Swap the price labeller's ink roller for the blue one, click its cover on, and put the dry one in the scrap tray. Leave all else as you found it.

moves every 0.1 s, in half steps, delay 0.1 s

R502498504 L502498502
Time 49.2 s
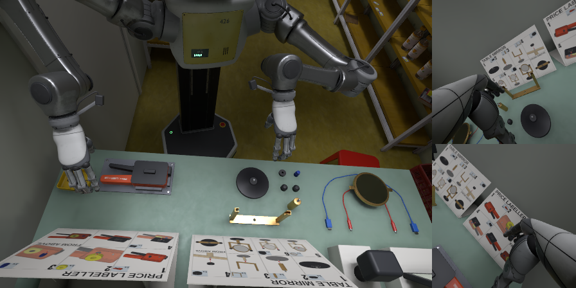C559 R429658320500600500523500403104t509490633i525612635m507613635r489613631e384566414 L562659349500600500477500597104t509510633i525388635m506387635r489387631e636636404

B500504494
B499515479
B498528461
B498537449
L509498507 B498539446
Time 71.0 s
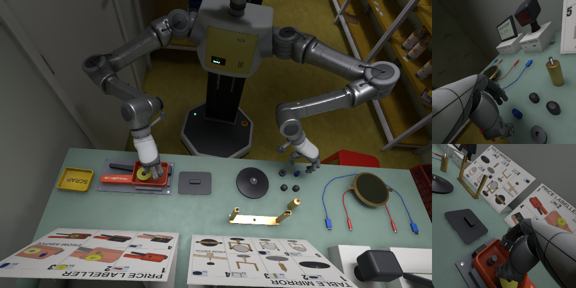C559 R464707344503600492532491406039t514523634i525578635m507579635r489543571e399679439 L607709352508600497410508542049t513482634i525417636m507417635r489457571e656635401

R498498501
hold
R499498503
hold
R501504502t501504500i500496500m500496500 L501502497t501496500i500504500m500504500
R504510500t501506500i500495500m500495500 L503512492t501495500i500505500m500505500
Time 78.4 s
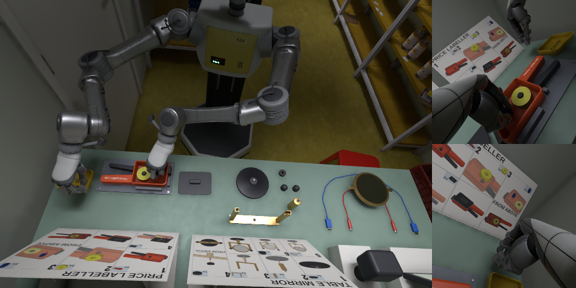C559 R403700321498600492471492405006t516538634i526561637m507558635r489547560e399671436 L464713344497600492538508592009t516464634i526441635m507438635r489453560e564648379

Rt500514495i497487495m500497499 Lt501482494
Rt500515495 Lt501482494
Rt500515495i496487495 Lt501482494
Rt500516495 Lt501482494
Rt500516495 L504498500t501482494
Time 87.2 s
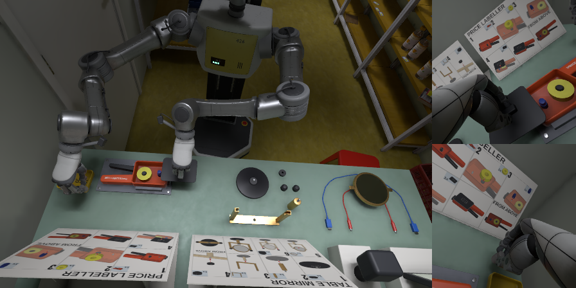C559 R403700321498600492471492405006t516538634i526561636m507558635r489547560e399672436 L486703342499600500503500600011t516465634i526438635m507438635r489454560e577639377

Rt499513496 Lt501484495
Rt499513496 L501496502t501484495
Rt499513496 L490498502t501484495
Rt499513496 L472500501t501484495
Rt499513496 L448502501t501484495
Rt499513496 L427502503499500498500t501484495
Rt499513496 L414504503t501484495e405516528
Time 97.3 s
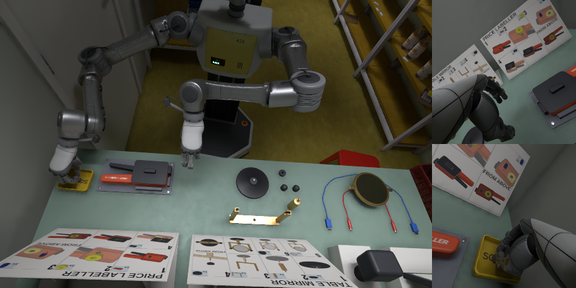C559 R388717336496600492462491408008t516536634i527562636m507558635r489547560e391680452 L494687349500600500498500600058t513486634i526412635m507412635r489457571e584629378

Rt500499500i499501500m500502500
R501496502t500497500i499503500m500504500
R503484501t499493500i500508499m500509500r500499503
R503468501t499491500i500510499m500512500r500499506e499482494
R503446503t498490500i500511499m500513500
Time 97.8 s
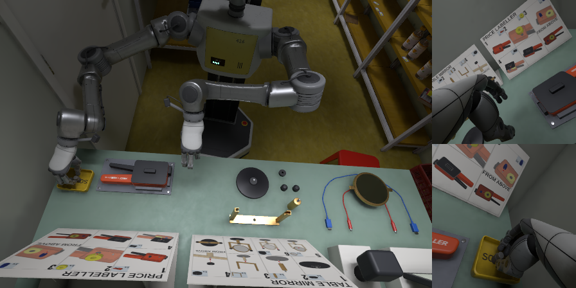C559 R388715336496600492462491408019t515531634i526567636m507565635r489546562e391679452 L494687349500600500498500600058t512486634i526412635m507412635r489457571e584629378

R502428504t498490500i500511500m500512500r500499506 L503498503
R503410503t499491500i500509500m500510500r500498505
R503402501t499495500r500498504
R501406502t500499500
R501418502t500501500r500500501
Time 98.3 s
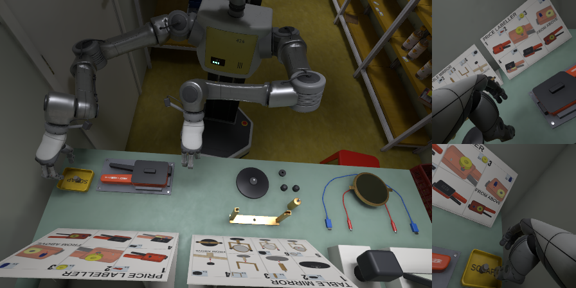C559 R388694336496600491462491408047t513519634i526581635m507581635r489543570e390669450 L494687349500600500498500600058t513486634i526412635m507412635r489457571e584629378

R503440501
R503460501
R503480503
R502492504
hold
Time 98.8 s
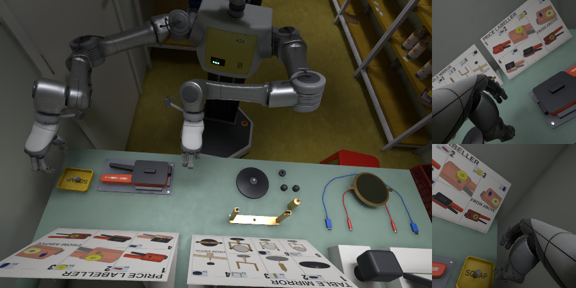C559 R388682336496600492462491408046t513520634i526582635m507582635r489544571e391663448 L494687349500600500498500600058t513486634i526412635m507412635r489457571e584629378

hold
hold
hold
hold
hold
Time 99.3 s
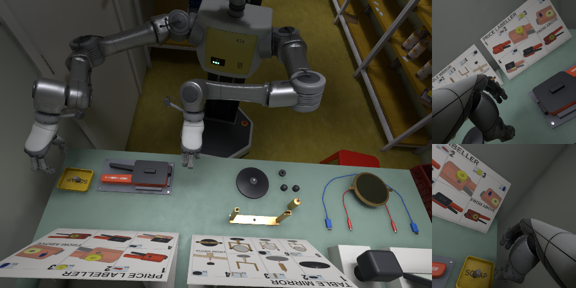C559 R387682336496600492462491408046t513520634i526582635m507582635r489544571e391663448 L494687349500600500498500600058t513486634i526412635m507412635r489457571e584629378

hold
hold
hold
hold
hold
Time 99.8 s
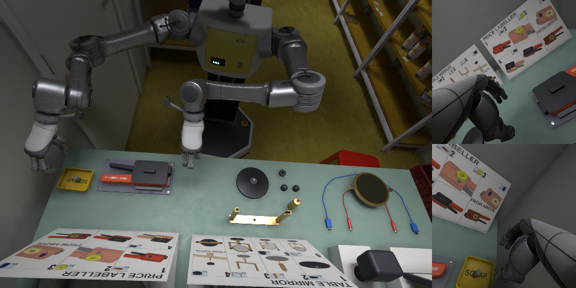C559 R387682336496600492462491408046t513520634i526582635m507582635r489544571e391663448 L494687349500600500498500600058t513486634i526412635m507412635r489457571e584629378

done
